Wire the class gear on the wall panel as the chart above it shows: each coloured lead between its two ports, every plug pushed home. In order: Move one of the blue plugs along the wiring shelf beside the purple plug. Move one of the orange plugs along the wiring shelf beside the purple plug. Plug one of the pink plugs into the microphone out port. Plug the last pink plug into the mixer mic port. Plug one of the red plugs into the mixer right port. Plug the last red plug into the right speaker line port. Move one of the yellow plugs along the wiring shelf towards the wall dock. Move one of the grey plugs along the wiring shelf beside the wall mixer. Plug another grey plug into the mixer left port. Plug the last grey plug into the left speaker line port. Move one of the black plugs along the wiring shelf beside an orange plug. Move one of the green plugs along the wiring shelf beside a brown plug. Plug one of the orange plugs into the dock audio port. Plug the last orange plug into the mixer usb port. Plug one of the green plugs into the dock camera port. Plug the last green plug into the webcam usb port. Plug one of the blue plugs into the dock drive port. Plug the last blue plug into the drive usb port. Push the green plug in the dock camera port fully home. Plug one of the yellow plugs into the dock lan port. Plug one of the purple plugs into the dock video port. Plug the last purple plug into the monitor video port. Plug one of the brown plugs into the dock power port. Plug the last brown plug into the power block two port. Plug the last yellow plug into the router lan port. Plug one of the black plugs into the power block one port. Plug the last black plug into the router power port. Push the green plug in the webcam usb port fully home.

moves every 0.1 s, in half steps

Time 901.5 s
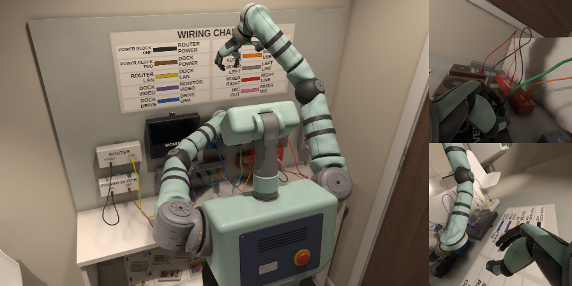C529 R515576529512584553402518494031t513517605i517561605m504561605e578585489 L527673558485590541406500465000t515468589i516456591m506463556e471643474

Lm500500498
hold
hold
L494498502m500499498
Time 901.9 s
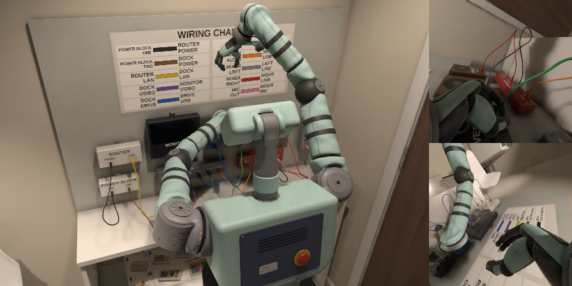C529 R515576529512584553402518494031t513517605i517561605m504561605e578585489 L527673558484590541406500465000t515468589i516456591m506463554e472643474

L498498497500500500500t501490495i502510494m500499500
L498498497t499505501i499494500m500500504
Lt497520503i497479502
Lt497522503i497475502
